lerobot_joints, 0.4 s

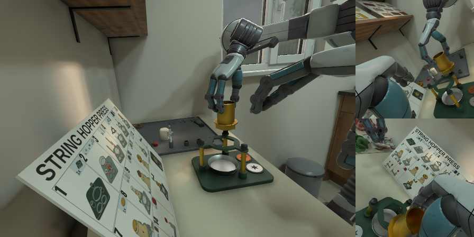R joints 108 55 -96 132 56 -61 55, 570 -85 212, 1 -1 -100, 85 52 0, 49, tips 21 22 153, 34 92 155, 8 91 155. L joints -20 110 15 133 44 2 40, 535 191 234, 26 -36 -90, -51 73 -44, 119, tips 21 14 152, 30 -130 154, 6 -130 154. Torso joints 517. Base. Camera 742 435 344, -1 -95 -30, -100 4 -7
{"right_j1.pos": 107.7, "right_j2.pos": 54.7, "right_j3.pos": -96.4, "right_j4.pos": 131.6, "right_j5.pos": 56.0, "right_j6.pos": -61.3, "right_j7.pos": 54.5, "right_grip.pos": 41, "right_thumb_x.pos": 21.2, "right_thumb_y.pos": 22.3, "right_thumb_z.pos": 153.3, "right_index_x.pos": 33.5, "right_index_y.pos": 91.7, "right_index_z.pos": 154.8, "right_middle_x.pos": 8.1, "right_middle_y.pos": 91.2, "right_middle_z.pos": 154.7, "left_j1.pos": -19.9, "left_j2.pos": 110.0, "left_j3.pos": 15.0, "left_j4.pos": 132.9, "left_j5.pos": 44.1, "left_j6.pos": 2.3, "left_j7.pos": 40.4, "left_grip.pos": 100, "left_thumb_x.pos": 21.4, "left_thumb_y.pos": 13.6, "left_thumb_z.pos": 151.9, "left_index_x.pos": 29.9, "left_index_y.pos": -129.7, "left_index_z.pos": 153.6, "left_middle_x.pos": 5.8, "left_middle_y.pos": -130.3, "left_middle_z.pos": 154.4, "t1.pos": 516.8, "forward.pos": 0.0, "left.pos": 0.0, "turn_left.pos": 0.0}

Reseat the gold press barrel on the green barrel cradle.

{"right_j1.pos": 108.3, "right_j2.pos": 47.4, "right_j3.pos": -96.4, "right_j4.pos": 127.6, "right_j5.pos": 55.5, "right_j6.pos": -62.6, "right_j7.pos": 57.8, "right_grip.pos": 29, "right_thumb_x.pos": 23.7, "right_thumb_y.pos": 53.6, "right_thumb_z.pos": 146.1, "right_index_x.pos": 31.7, "right_index_y.pos": 75.5, "right_index_z.pos": 151.5, "right_middle_x.pos": 7.9, "right_middle_y.pos": 76.2, "right_middle_z.pos": 150.2, "left_j1.pos": -19.6, "left_j2.pos": 109.9, "left_j3.pos": 15.0, "left_j4.pos": 133.2, "left_j5.pos": 44.1, "left_j6.pos": 2.0, "left_j7.pos": 40.4, "left_grip.pos": 100, "left_thumb_x.pos": 21.3, "left_thumb_y.pos": 13.5, "left_thumb_z.pos": 151.9, "left_index_x.pos": 30.0, "left_index_y.pos": -129.6, "left_index_z.pos": 153.6, "left_middle_x.pos": 5.8, "left_middle_y.pos": -130.1, "left_middle_z.pos": 154.5, "t1.pos": 516.4, "forward.pos": 0.1, "left.pos": 0.1, "turn_left.pos": 0.0}
